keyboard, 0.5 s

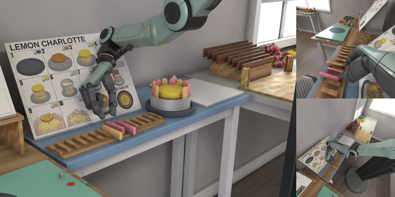R -120 426 1127, 34 87 -35, -76 3 -65, 9, tips 19 36 149, 21 76 150, 8 52 89, -13 48 79. Base. Camera 486, 1 32 95, 100 -2 0

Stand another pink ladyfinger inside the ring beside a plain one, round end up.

> f11 w1 x1
